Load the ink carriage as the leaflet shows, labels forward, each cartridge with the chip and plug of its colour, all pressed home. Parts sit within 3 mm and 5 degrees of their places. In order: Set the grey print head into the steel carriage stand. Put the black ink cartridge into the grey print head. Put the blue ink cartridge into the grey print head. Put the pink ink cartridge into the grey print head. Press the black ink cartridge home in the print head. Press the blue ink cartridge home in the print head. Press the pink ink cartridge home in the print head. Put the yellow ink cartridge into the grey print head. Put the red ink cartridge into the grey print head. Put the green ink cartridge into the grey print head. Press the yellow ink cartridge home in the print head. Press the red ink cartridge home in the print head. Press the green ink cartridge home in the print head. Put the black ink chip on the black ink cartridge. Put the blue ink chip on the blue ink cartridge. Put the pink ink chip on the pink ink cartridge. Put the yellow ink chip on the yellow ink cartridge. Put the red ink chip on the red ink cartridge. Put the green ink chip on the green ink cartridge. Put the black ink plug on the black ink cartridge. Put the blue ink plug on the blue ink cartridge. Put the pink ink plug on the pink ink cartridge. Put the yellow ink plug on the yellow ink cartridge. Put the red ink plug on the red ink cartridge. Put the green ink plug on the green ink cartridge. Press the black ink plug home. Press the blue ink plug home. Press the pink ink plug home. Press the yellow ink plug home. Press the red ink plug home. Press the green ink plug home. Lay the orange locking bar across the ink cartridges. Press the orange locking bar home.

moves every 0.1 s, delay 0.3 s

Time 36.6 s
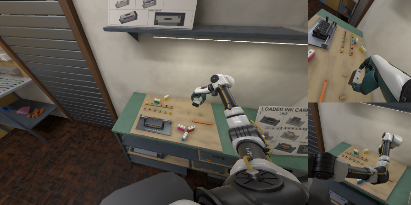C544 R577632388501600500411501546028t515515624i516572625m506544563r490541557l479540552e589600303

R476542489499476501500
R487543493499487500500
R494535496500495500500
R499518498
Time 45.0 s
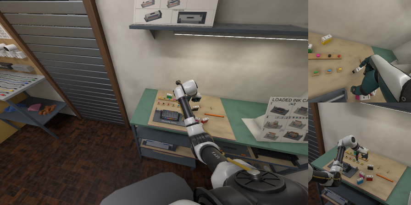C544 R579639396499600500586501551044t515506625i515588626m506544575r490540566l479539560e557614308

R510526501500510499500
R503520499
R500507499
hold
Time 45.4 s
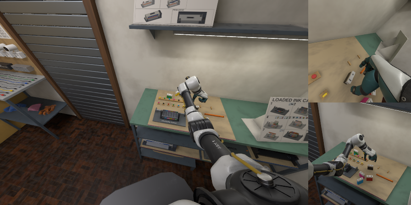C544 R591645399500600499599500516044t515506625i515588626m506544575r490540566l479539560e555606315

hold
hold
hold
R498498499
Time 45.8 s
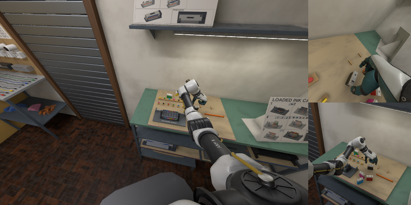C544 R591649399500600500599500515044t515506625i515588626m506544575r490540566l479539560e555606315

hold
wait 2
R500506498500501500500t500504500i500497500
R500514498
R499516498501501500500
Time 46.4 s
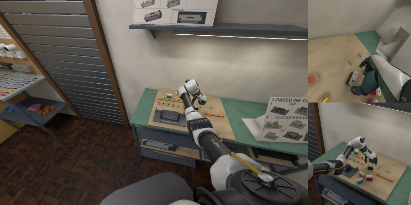C544 R591649400500600500599500515044t515506625i515588626m506544575r490540566l479539560e555606315

R499512498t500503500i500497500
R499506498t500503500i500497500
Rt500503500i500496500
Rt500503500i500496500
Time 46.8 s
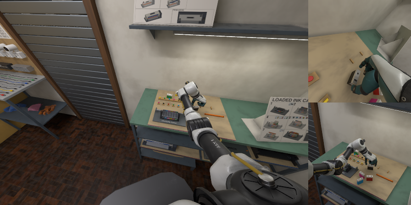C544 R591655399500600500599500513039t515510625i515585626m506544575r490540566l479539560e554606315

Rt500503500i500496500
Rt500503500i500495500
Rt500504500i500495500
Rt500504500i500494500
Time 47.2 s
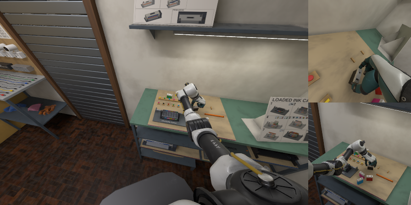C544 R591656399500600500599500513034t515513625i515581626m506544575r490540566l479539560e554606315

R500496498t500500499i500498500
R500485499t501507499i501491498m500500498r500500499l500501499
R499471498t501516497i501484496m500500497r500500497l501500497
R495454498500498500500t502521496i502480495m500500497l501500497
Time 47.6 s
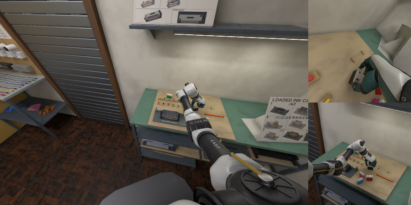C544 R591656399500600500599500513029t515516625i515576626m506544575r490540566l479539560e554606315

R489447495500495500500t502521496i502482496m500500497r500500497l501500497
R475453492502487500500t501522496i502481496m500500497r500500497l501500497
R461467487503480501500m500500497r500500497
R446484483503472502500m500500497r500500497l500500498
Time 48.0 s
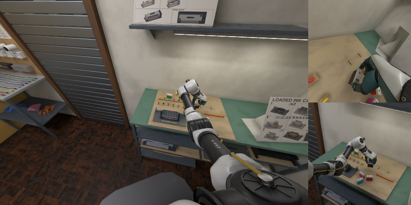C544 R590643399500600500599500515027t515516624i515573625m506544572r490540564l479539557e555606315

R436493480503467502500i503480495m500500497r500500497l500500498
R430499478504463503500
R427500478504461504500m500500497r500501498l500501498
R427500478503461505500
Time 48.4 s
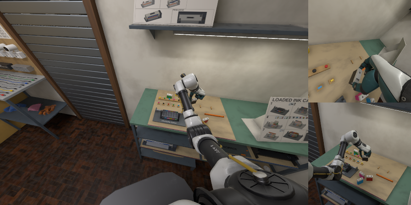C544 R573632394498600505589500545027t515517624i515574625m506544568r490540560l479539554e552618305

R431499480503463505500
R440499483502468505500t502521496m500501498r499501499l500501499
R450502486502473504500
R466512491501482503500
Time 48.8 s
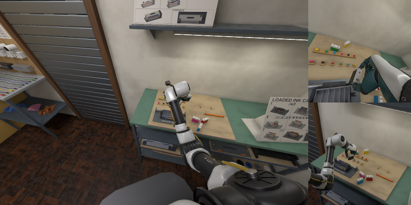C544 R548632387491599506559500580027t514517624i516574625m506544565r491540558l479540552e545626296

R480523494500490502500t503521496r500501499l500501499
R491525497500495501500
R497518498
R499508498r500502499
